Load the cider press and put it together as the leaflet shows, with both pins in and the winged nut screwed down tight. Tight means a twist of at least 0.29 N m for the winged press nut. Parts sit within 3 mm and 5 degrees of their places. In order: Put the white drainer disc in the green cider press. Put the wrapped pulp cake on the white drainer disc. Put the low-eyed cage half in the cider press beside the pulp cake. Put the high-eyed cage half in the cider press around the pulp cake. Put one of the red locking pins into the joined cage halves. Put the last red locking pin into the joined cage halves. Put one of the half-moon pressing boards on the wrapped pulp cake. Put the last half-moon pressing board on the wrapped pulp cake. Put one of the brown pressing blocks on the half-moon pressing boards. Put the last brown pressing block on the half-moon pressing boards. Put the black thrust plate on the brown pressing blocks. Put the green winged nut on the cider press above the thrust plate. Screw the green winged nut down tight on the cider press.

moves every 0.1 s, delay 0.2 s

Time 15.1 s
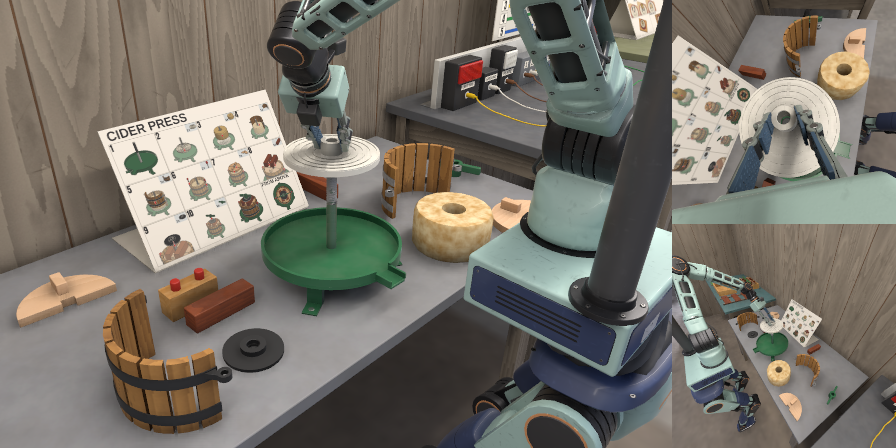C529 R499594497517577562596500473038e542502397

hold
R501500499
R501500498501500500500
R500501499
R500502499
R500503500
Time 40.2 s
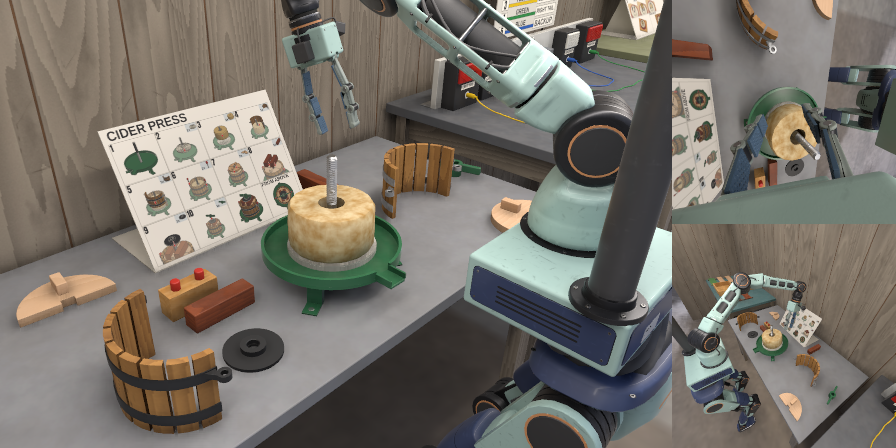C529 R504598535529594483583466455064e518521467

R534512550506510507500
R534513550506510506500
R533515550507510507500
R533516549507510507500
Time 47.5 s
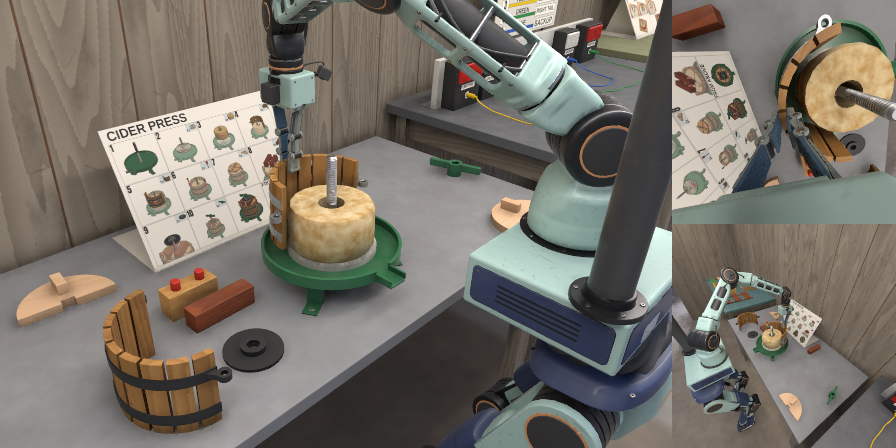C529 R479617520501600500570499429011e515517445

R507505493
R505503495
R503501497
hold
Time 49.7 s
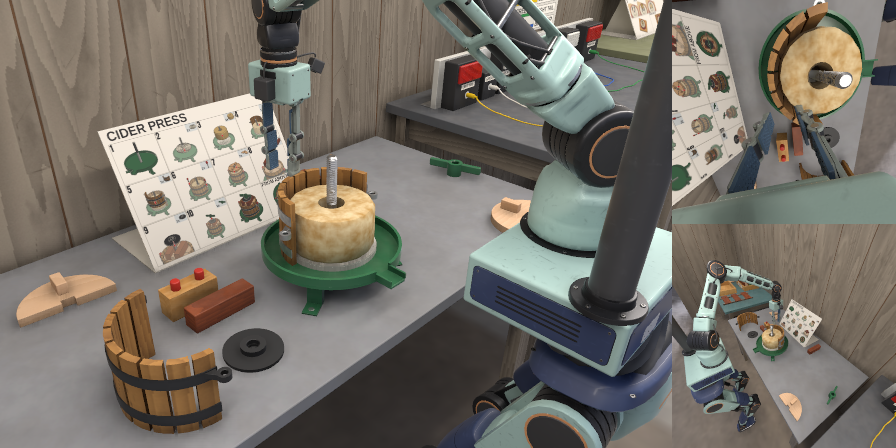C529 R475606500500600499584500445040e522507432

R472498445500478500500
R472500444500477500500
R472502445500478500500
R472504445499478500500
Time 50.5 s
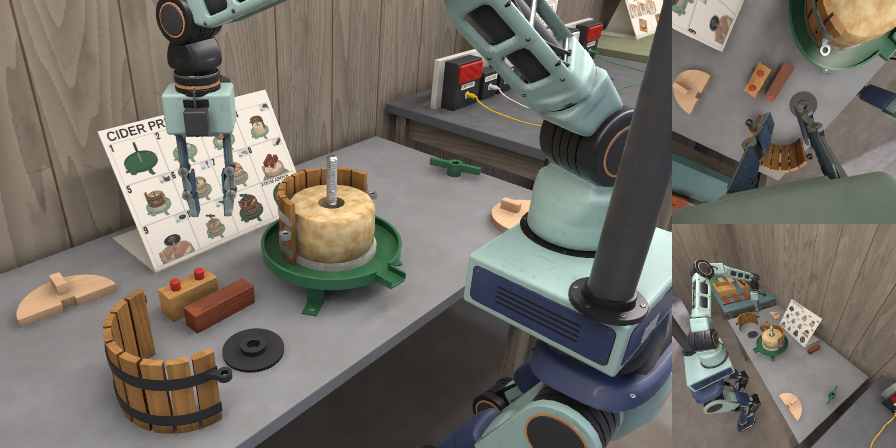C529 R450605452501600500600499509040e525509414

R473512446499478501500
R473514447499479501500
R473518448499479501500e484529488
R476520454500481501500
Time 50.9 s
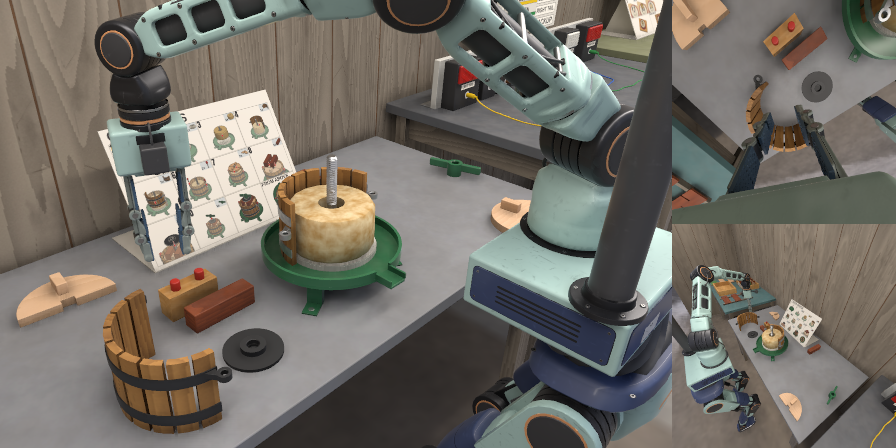C529 R438609428501600501591499542040e520516408

R480522460500484501500
R486520473499489501500
R492517486499494500500
R496510495
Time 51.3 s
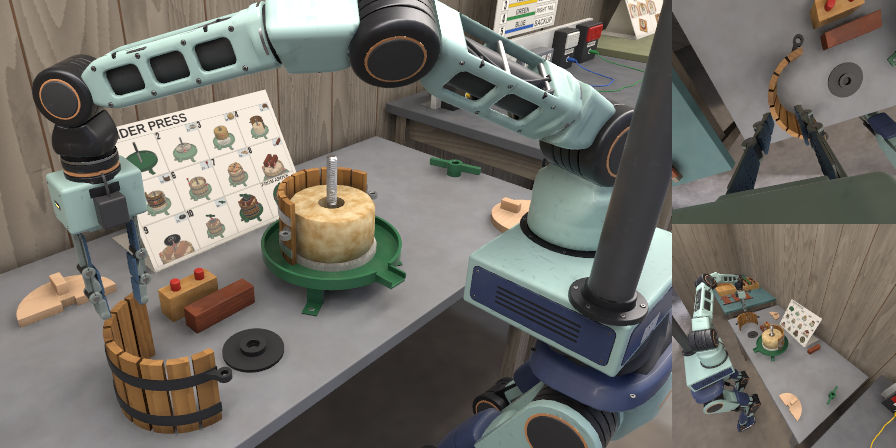C529 R427618408500600501575499566040e513530403

R498505499
R499501500499500501500
R500500501
hold
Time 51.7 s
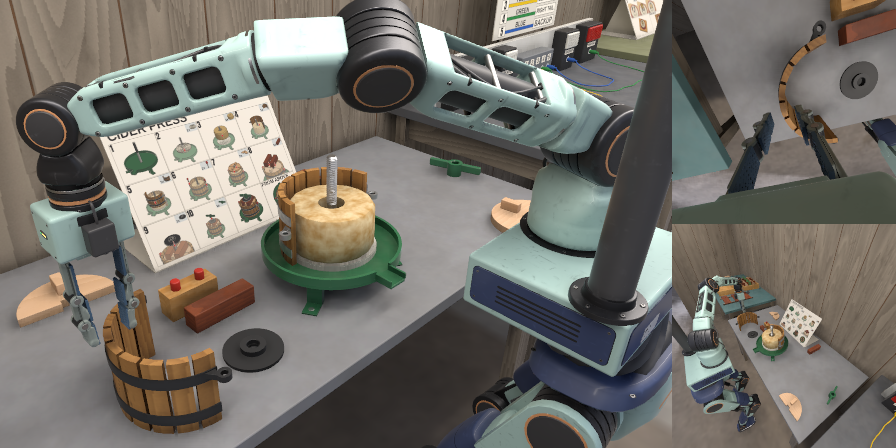C529 R425623404501600501572499570040e511535403

hold
hold
R500510500
R500520500500499500500
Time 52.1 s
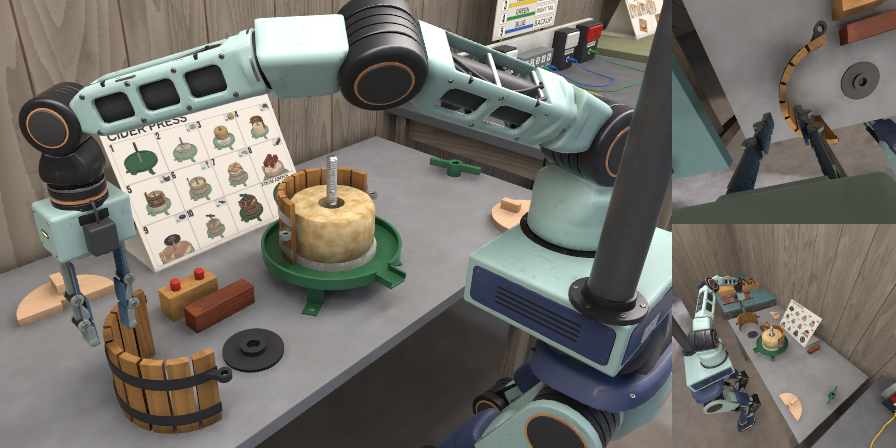C529 R425623404500600500572500570040e511534403

R500525500
R500524500
R500519500
R500513500
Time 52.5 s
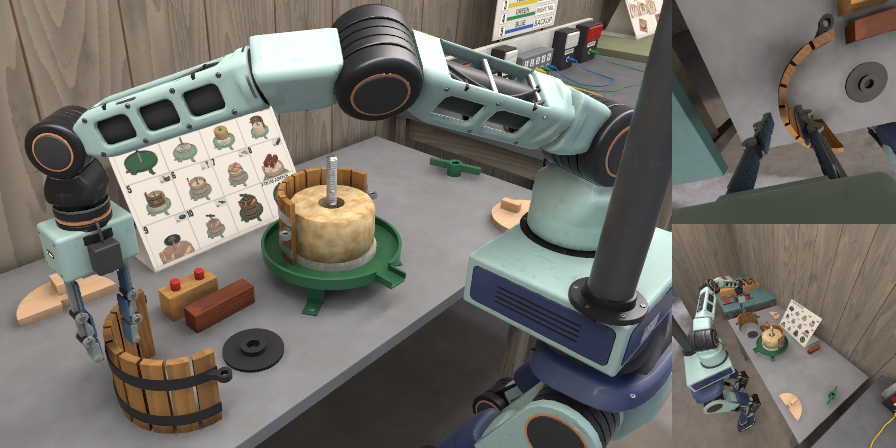C529 R425632404500600500571500571040e510538403

R500506500
R500502500
hold
hold
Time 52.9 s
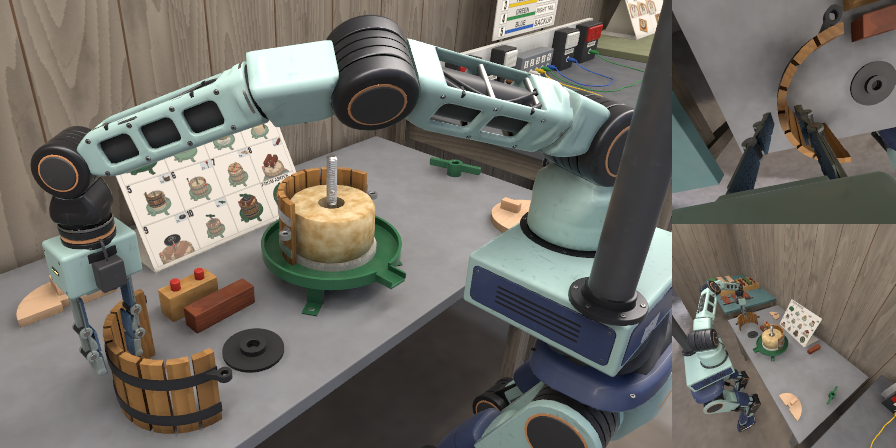C529 R425636404500600500571500571040e509540403

hold
R500500500500500500460
hold
hold
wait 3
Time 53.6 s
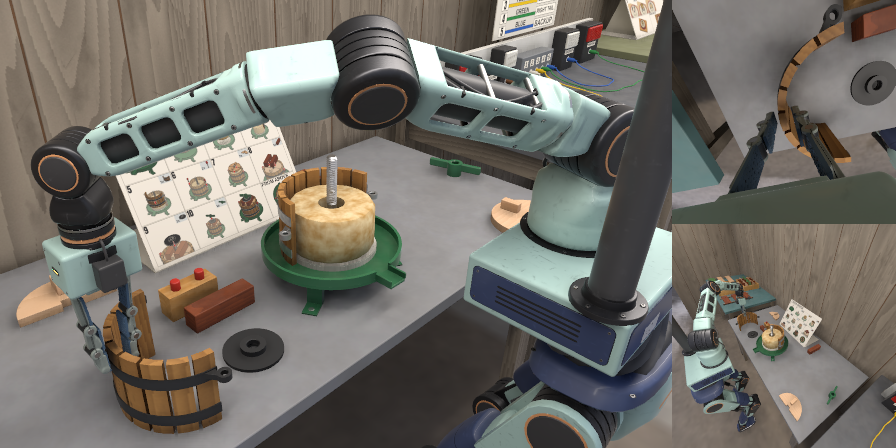C529 R425636404500600500571500571022e509540403

hold
hold
hold
Re499497505
Re498495510
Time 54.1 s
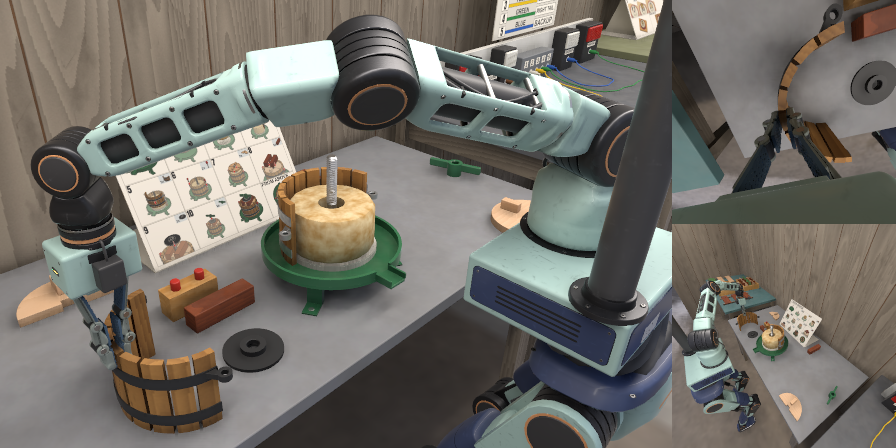C529 R425636404500600500571500570011e509540403

Re497494513
R500499500500500500500e497494513
R500491500e499491512
R500480501e502488508
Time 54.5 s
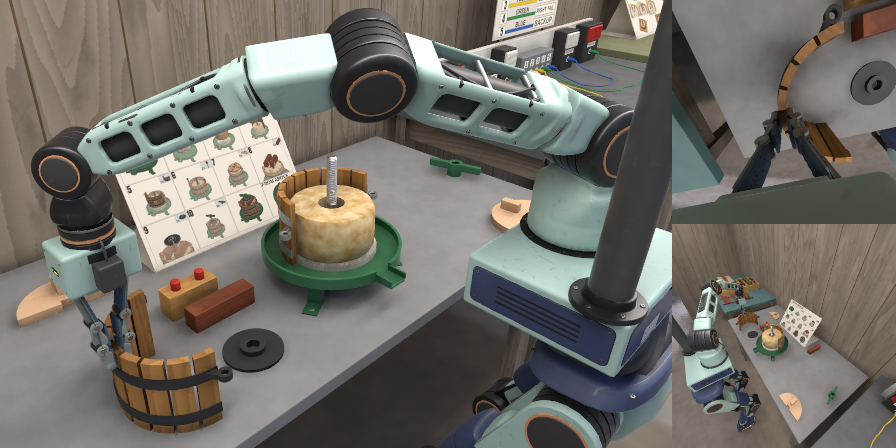C529 R425636404500600500571500570011e508537407

R504465504500498500500
R511456508501495499500
R523454517501489499500
R534457526500484500500
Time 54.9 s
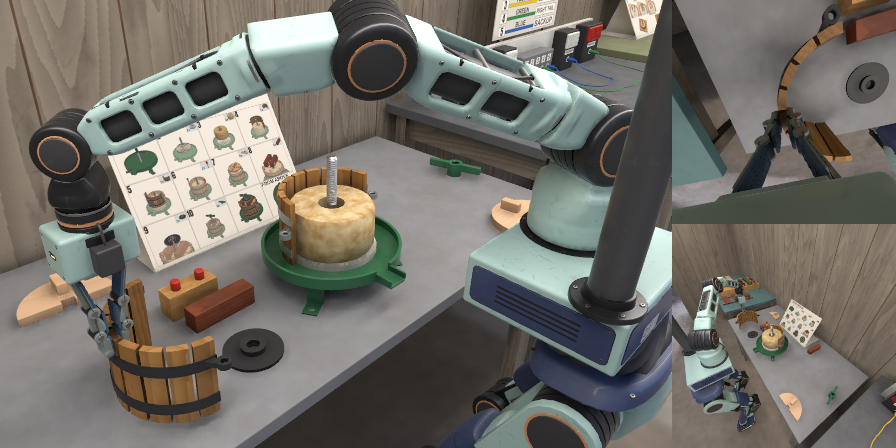C529 R426629405500600500570500571011e510532410

R542463531500481499500
R545467534501480498500
R545471535501479498500
R547472536500478498500
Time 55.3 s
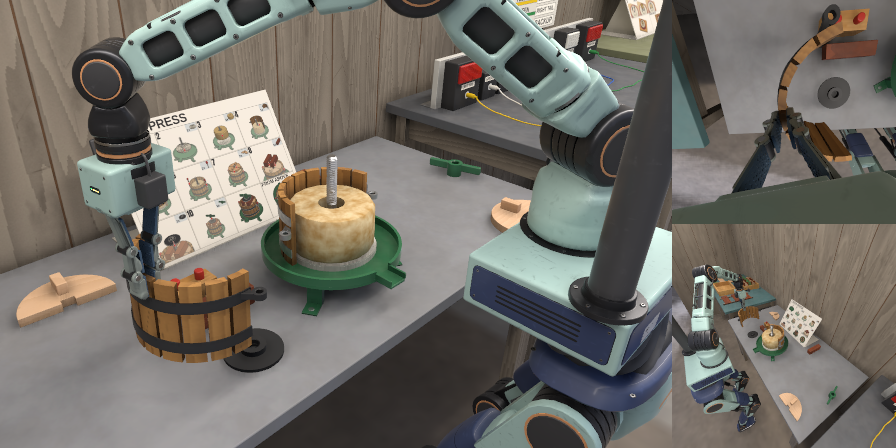C529 R439611415499600500553501585011e523510415

R547473536500479498500
R547475537501478498500
R547476537501478499500
R547477537501478499500
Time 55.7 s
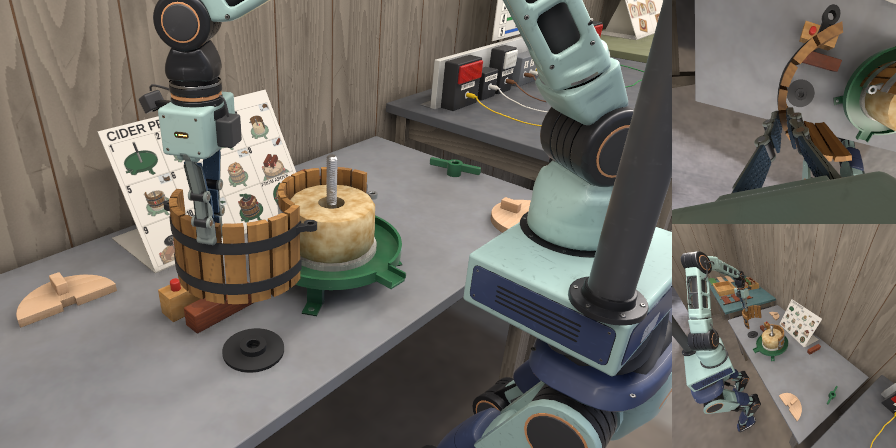C529 R459599430500600499523501597011e540493425

R548479538501478499500
R548481538501478498500
R549482539501477498500
R549484539501477499500
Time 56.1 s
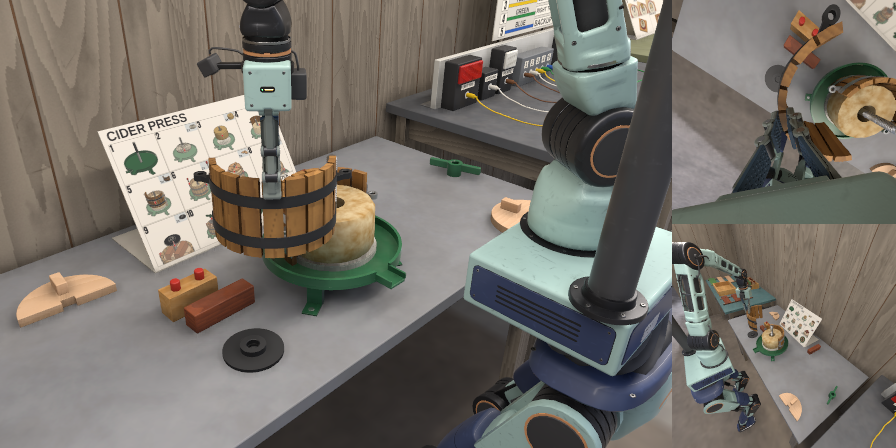C529 R483589447500600499484501599011e565482435

R549489539501477499500
R549494539501477499500
R544505536501480499500
R537516530501483499500
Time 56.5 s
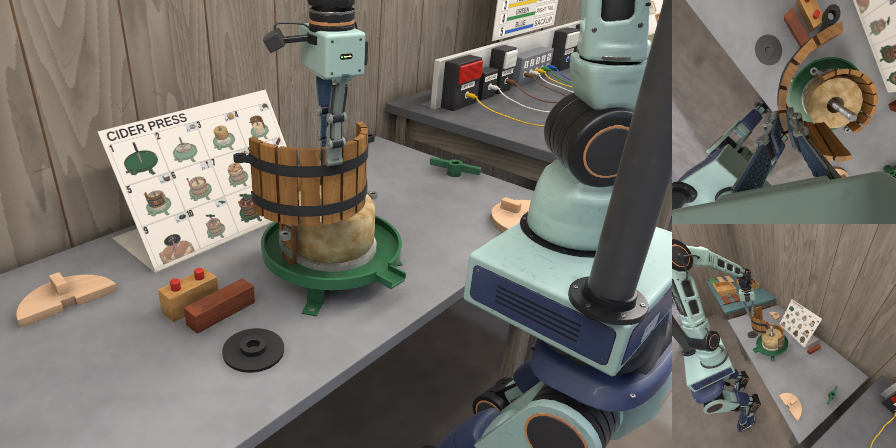C529 R505584464500600499451501587011e583479438

R527533522501487499500
R517546515501492499500
R509549508502496499500
R504544504
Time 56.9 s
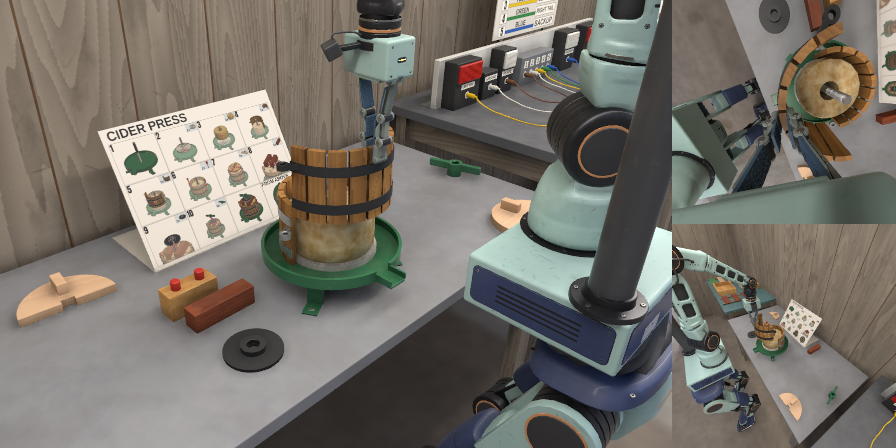C529 R518592474500600498433502574011e586479439

R501532501
R500520500
R499510500e489502498
R500503500500500501500e495501497
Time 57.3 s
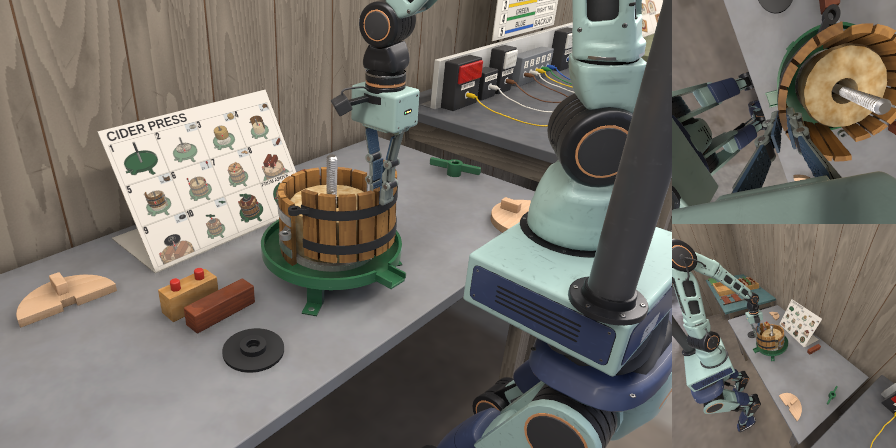C529 R521611476502600499430502571011e573480441

Re500501499
hold
hold
hold
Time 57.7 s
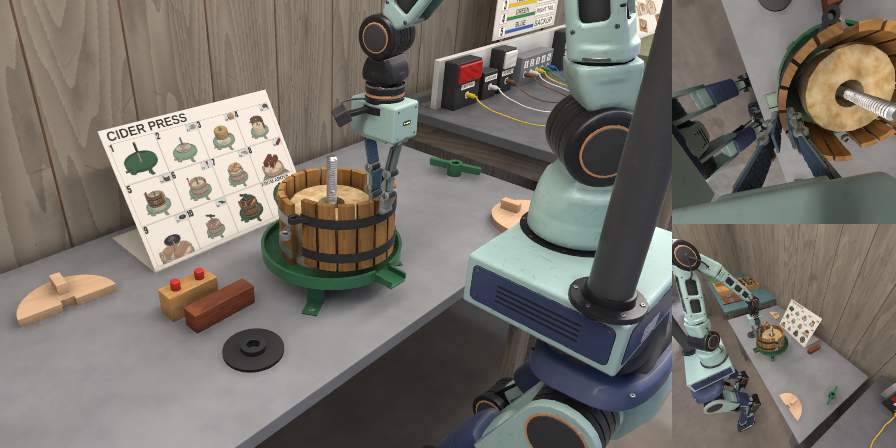C529 R521614476501600499430502571011e569481441

R497505504
R494511509501500501500
R492512511
R492508510501499501500
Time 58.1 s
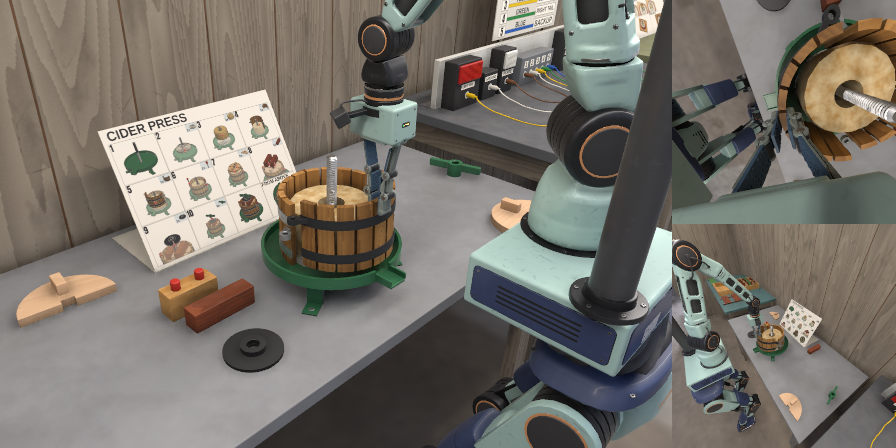C529 R520616477501600499430501571011e568481441

R493505508
R495502505
R498500502
hold
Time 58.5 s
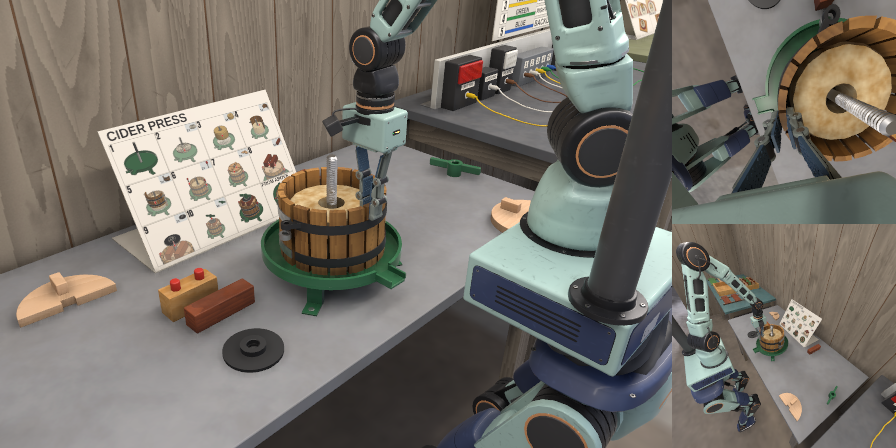C529 R517620481501600500429501571011e560484443

hold
R500499500
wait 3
R501499500
hold
R501499500
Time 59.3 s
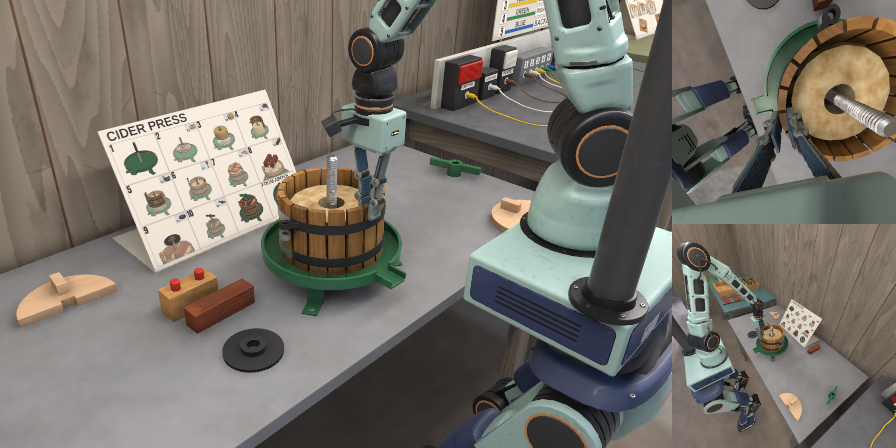C529 R517620481500600500429500571011e559484443

hold
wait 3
R500500500499500500533
hold
R500500500
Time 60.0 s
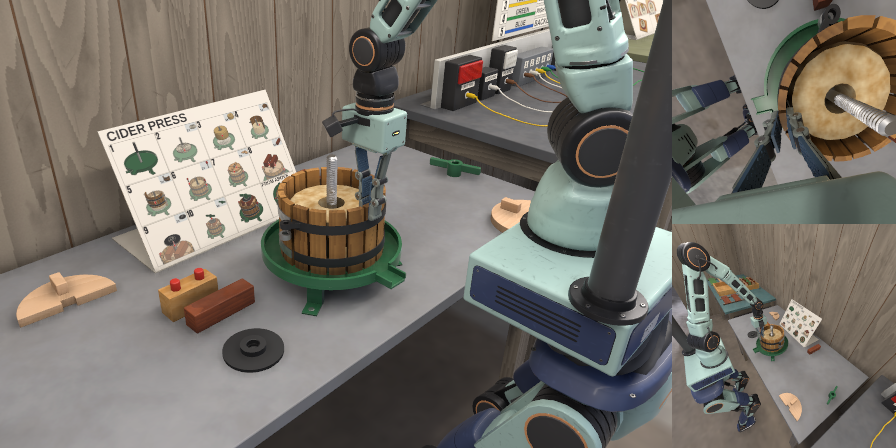C529 R517620481500600500429501571011e559484443

hold
hold
hold
R499494500
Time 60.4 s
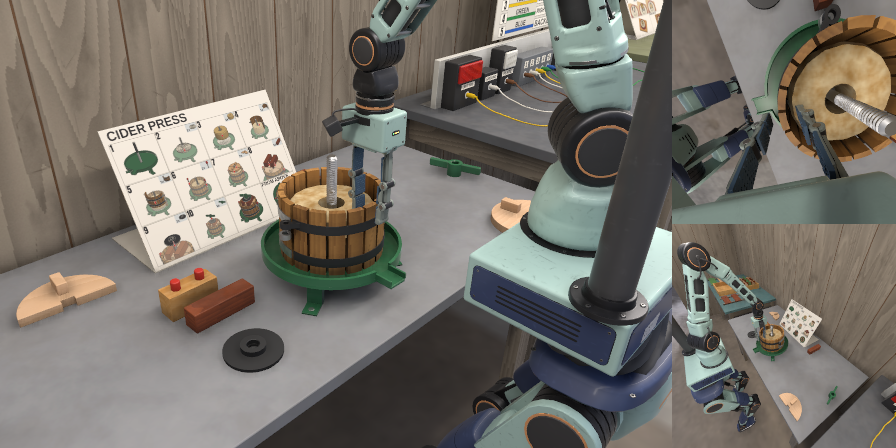C529 R517620481500600499429501571044e559484443

R496484499
R485476497
R468473494
R452478491
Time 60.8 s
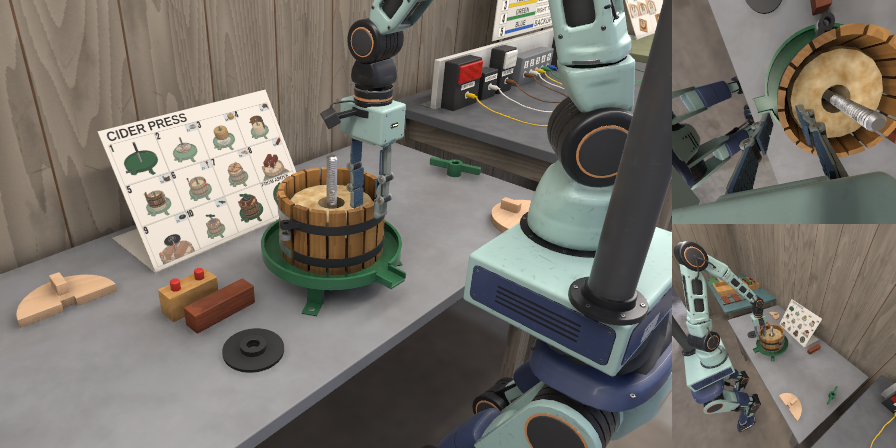C529 R516616481500600499429501571044e562483443

R441487488
R434496486500501500500
R434504486e453522494
R434509487e451526494
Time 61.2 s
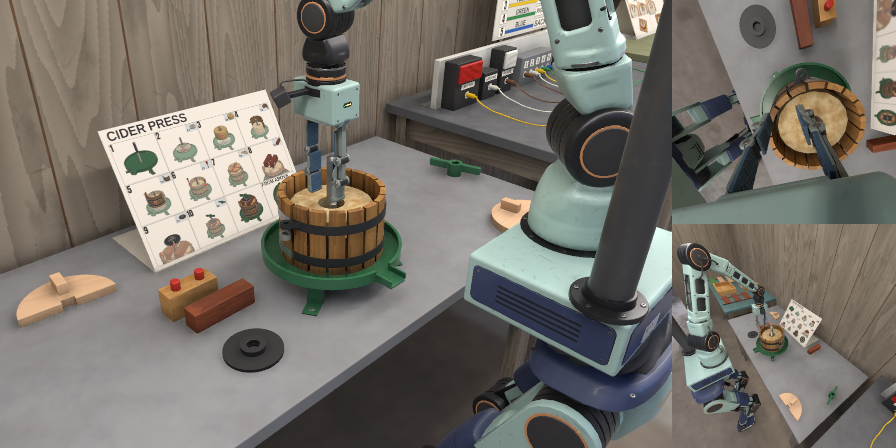C529 R494608477501600500429501571044e556485441

R434514487e452530496
R436518487e454534498
R436522487e454540499
R439527488
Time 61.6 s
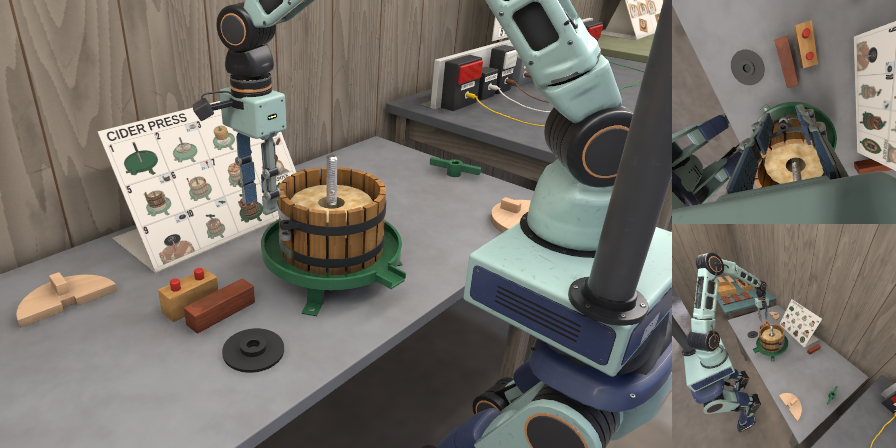C529 R465612472502600500430501571044e535496438

R441532489
R449535490499501501500
R460538493
R474534496500500502500
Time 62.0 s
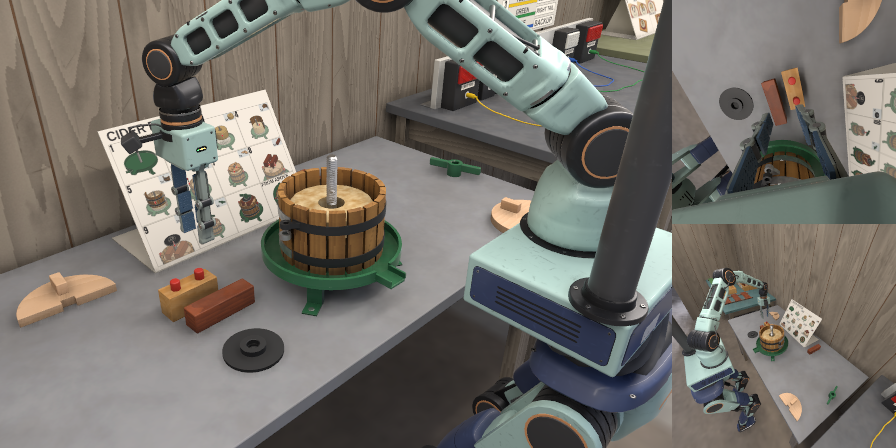C529 R439624466502600499430502571044e515516439

R487525498
R495514500
R499506501
hold
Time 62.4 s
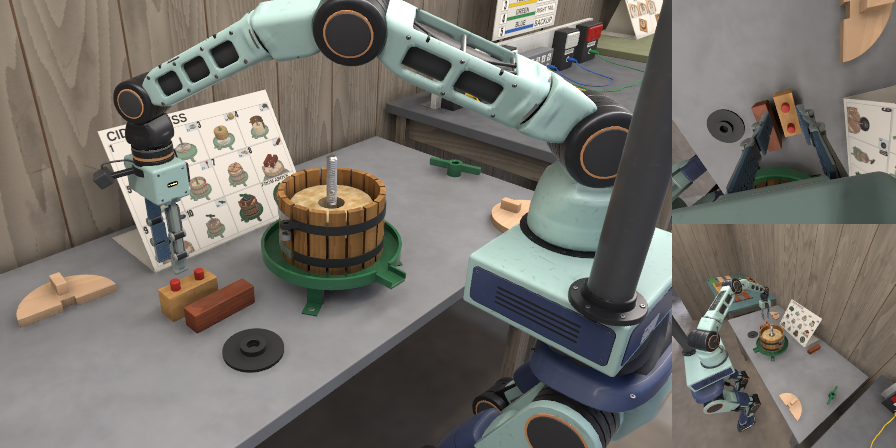C529 R429637465502600499430502571044e506532440

hold
hold
hold
R500509500
R499517501
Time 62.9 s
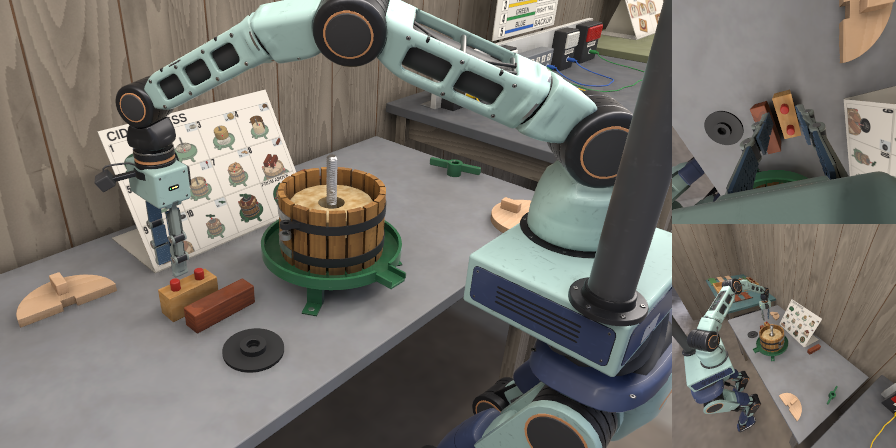C529 R429638465501600499430501572044e506532441

R499520501
R500518500
R501515500
R500511500
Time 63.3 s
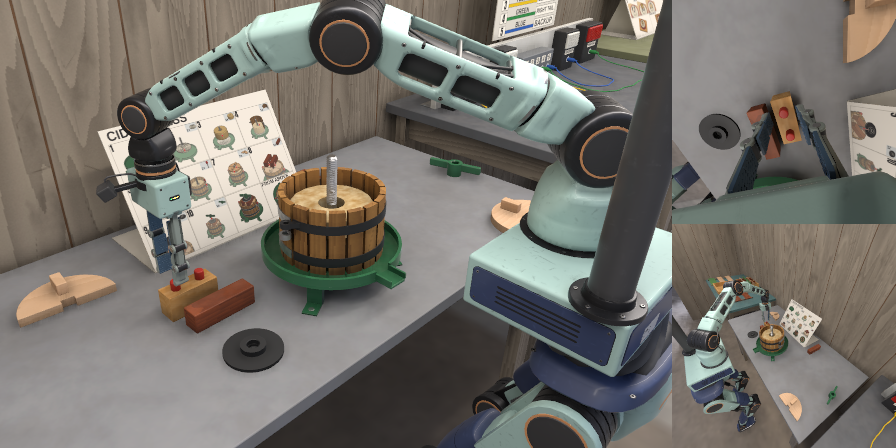C529 R429643465501600499430501571044e504536441

R500506500
hold
R500500500
hold
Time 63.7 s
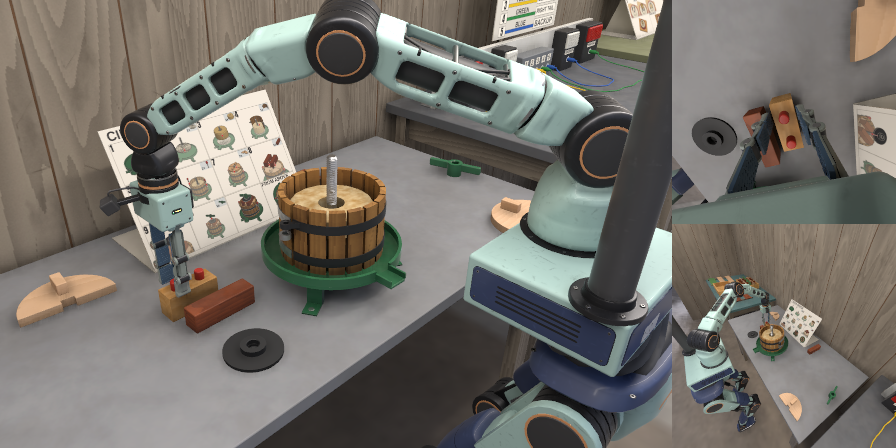C529 R429648465501600499430501571044e503538442

hold
R500500500501500500460
R500500500501500500460
R500500500500500500460
R500500500500500500463
hold
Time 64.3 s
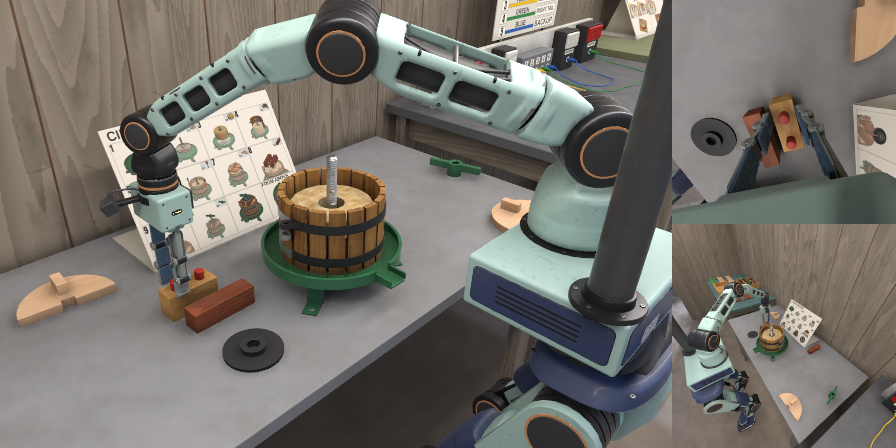C529 R429648465501600500430500571037e503538441

hold
hold
hold
R500494500
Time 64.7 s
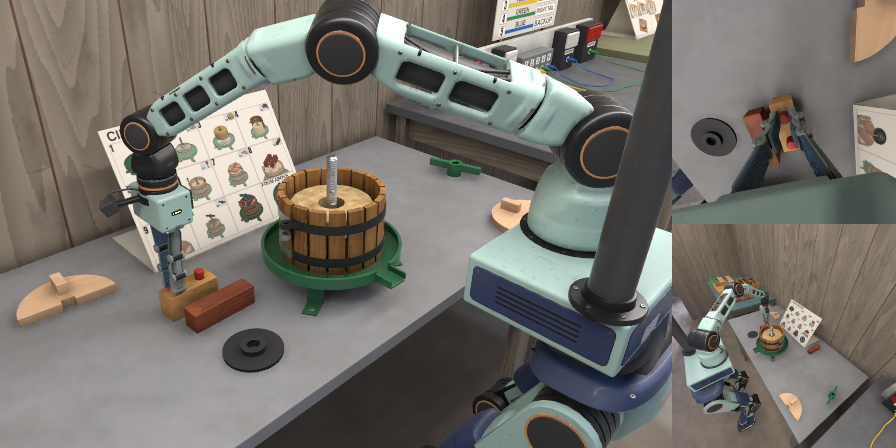C529 R429648465501600500430500571017e503538441

R500484500
R501473500e505486496
R501464500e507482496
R507459502e511474497
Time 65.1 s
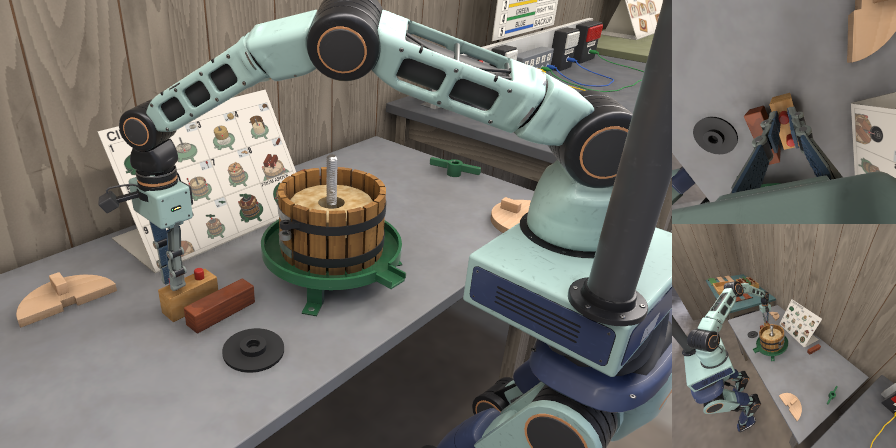C529 R429644465500600500430500571017e505535440

R519459505e517466498
R531459508e525458498
R540460510e531455498
R547462513e535454499
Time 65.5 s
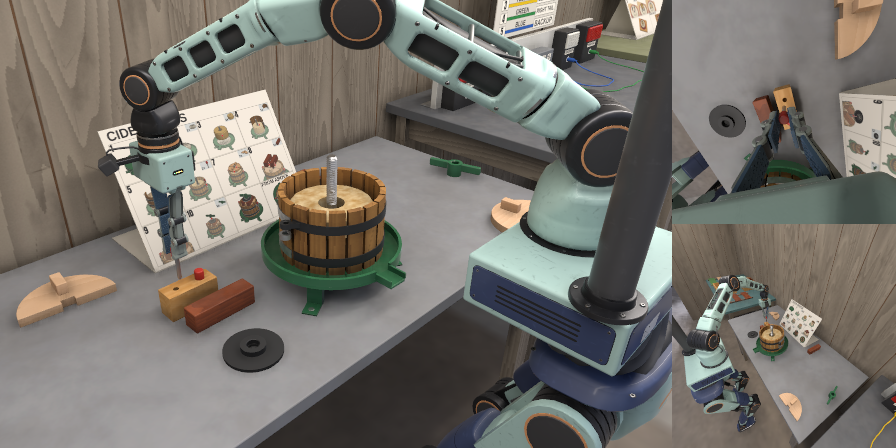C529 R433629466500600500430500571017e510524439

R551466514e537459501
R553470515e539463502
R554474515e540467502
R551481514e536473502
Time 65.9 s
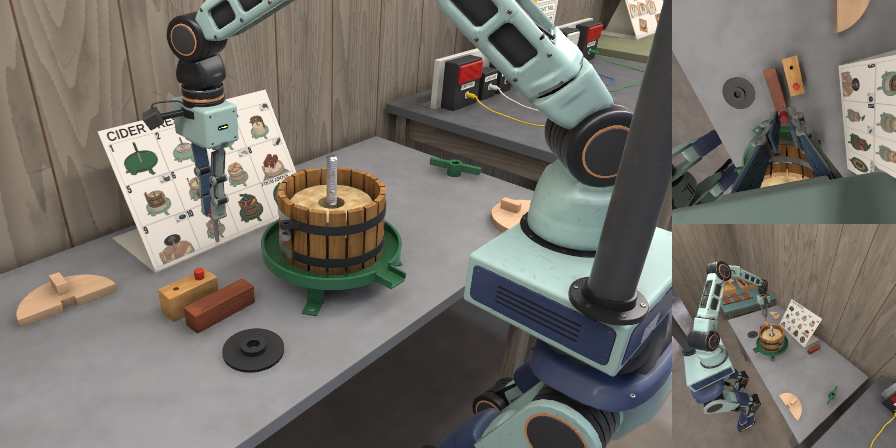C529 R452612471499600500430499572017e525504439

R543490512
R530499509
R517507506
R507508502
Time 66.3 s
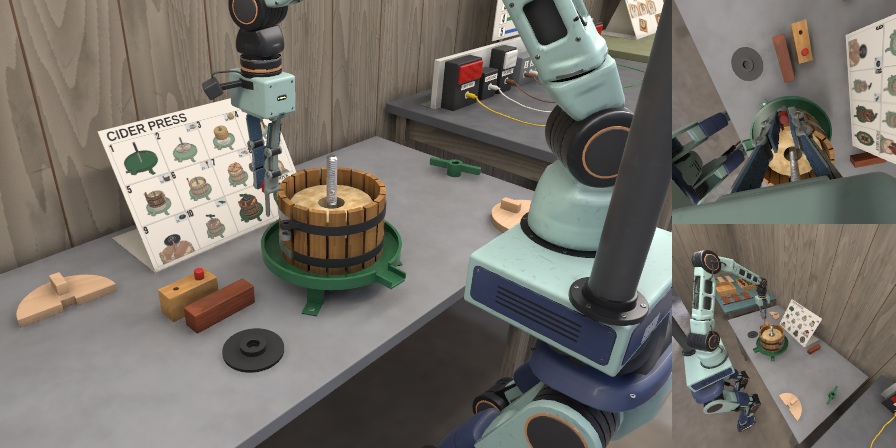C529 R474604476499600500430500571017e542492439

R502505500
R500502500
hold
R500500500
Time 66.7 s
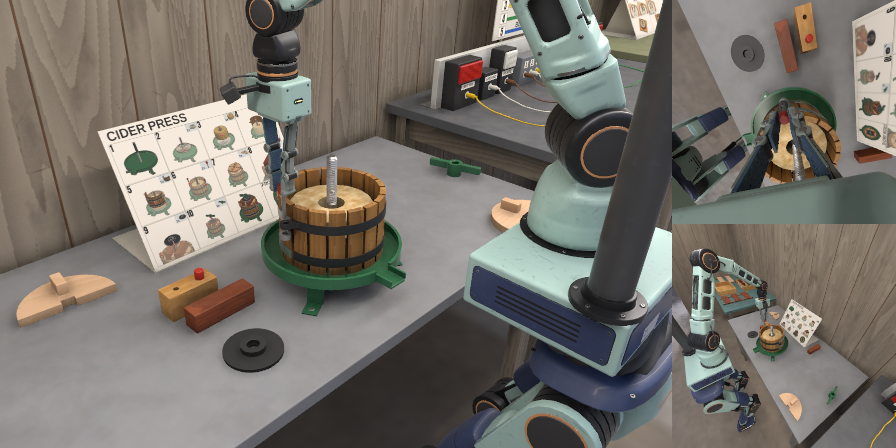C529 R478606478501600500430501572017e543491440

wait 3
R500501500
R501503500499499500500
R501504500
R501505501
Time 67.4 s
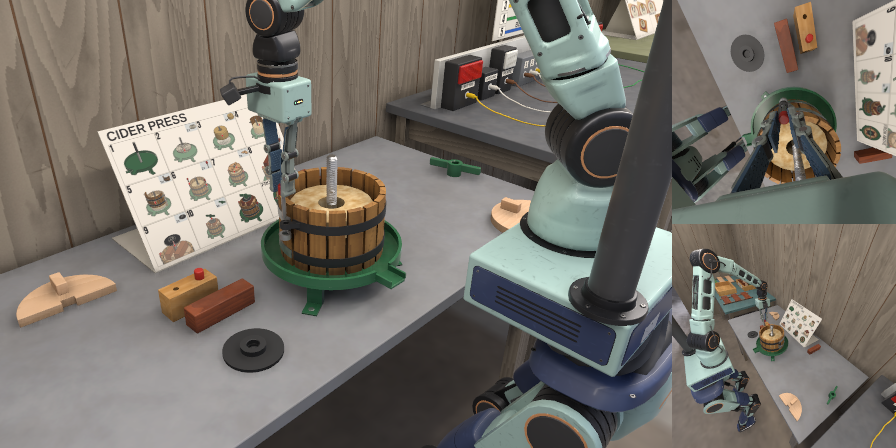C529 R478607478501600500430500572017e543491440

R500505500
R500505500
R500505500
R500506500
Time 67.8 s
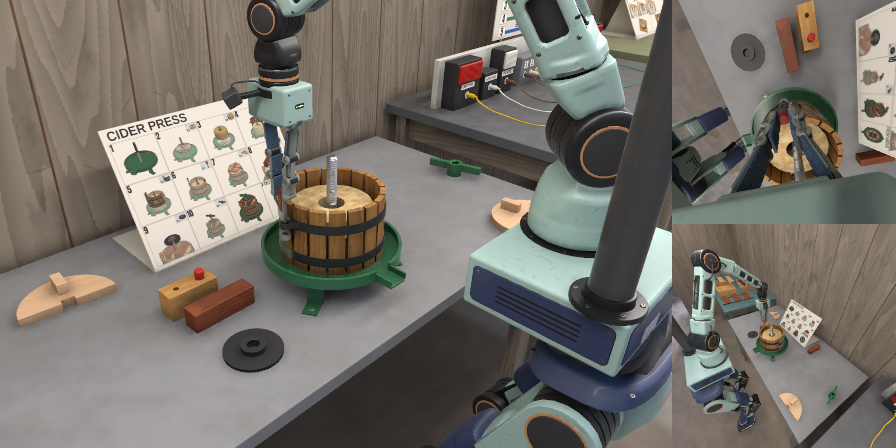C529 R479609478501600499430501571017e542492441

R500506500
R500506500
R500505500
R500505500
